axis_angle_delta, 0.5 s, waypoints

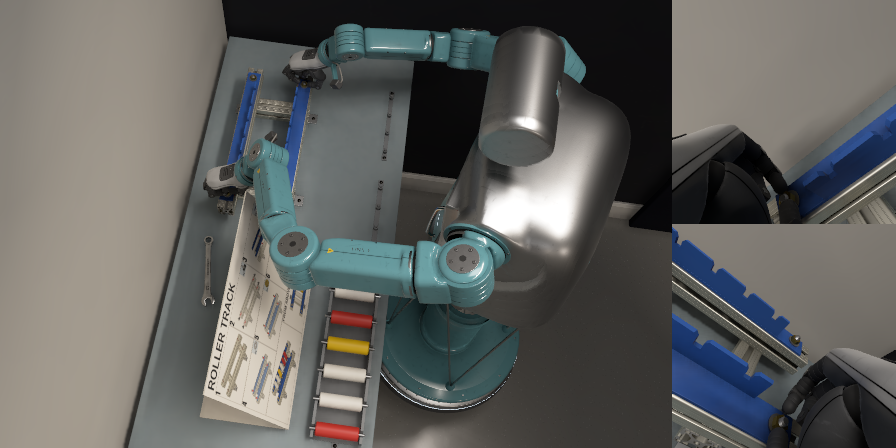R 594 -214 859, 0 0 -100, 99 10 0, 8, tips 17 30 106, 18 64 108, 7 44 74. L 614 146 860, -1 2 -100, -91 -42 0, 2, tips 18 -34 106, 18 -58 107, 7 -44 72. Base. Camera 110 751 2365, 15 -39 -91, -90 -43 4

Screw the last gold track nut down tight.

right position: 0.1 0.0 0.0; rotation: 0.83 -0.35 0.44 0.5; gripper: 0.8; thumb: 0.0 0.0 0.0; index: 0.0 0.0 0.0; middle: 0.0 0.0 0.0
left position: 0.3 0.4 0.1; rotation: 0.40 0.03 -0.92 44.0; gripper: 0.0; thumb: 0.0 -1.2 -0.7; index: 0.2 1.0 -0.6; middle: 0.0 0.0 -0.6
base: 0.0 0.0 0.0
